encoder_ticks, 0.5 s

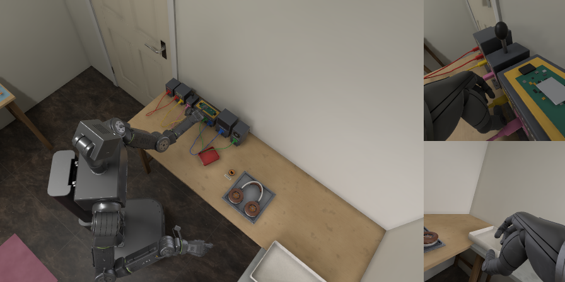R joints -17 28 1 130 -2 -42 58, 478 -268 204, 62 24 -75, 76 -42 50, 14, tips 14 20 91, 14 58 92, 5 37 62, -8 34 55, -18 33 50. L joints 35 6 47 57 -57 -71 108, 474 571 30, 31 22 -92, 70 -71 7, 9, tips 16 -25 89, 14 -55 92, 5 -37 60, -8 -34 52, -18 -33 48. Torso joints 819. Base. Camera 376 -511 1700, 10 46 -88, 99 -9 7
1851,2365,2064,3529,2020,1572,2712,14,14,20,91,14,58,92,5,37,62,-8,34,55,-18,33,50,2442,2121,2588,2701,1395,1243,3273,9,16,-25,89,14,-55,92,5,-37,60,-8,-34,52,-18,-33,48,819,0,0,2048

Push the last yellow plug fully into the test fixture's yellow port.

1851,2365,2064,3529,2020,1573,2712,15,14,20,91,14,58,92,5,37,62,-8,34,54,-18,33,49,2392,2075,2599,2797,1421,1277,3282,10,14,-23,91,15,-55,92,5,-37,62,-8,-34,55,-17,-33,49,819,0,0,2048
